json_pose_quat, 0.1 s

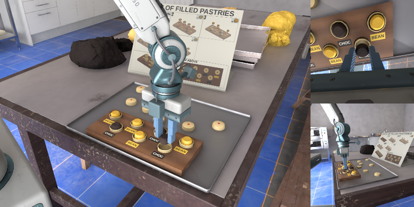R 464 -126 66, 0 0 -100, 19 -98 0, 28. Base. Camera 107 -513 477, 55 65 -52, 76 -65 0
{"arm": {"position": [0.464, -0.126, 0.066], "rotation": [0.001, 0.995, 0.097, 0.000], "gripper": 0.028}, "base": [0.000, 0.000, 0.000]}

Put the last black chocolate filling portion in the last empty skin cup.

{"arm": {"position": [0.464, -0.126, 0.051], "gripper": 0.027}}
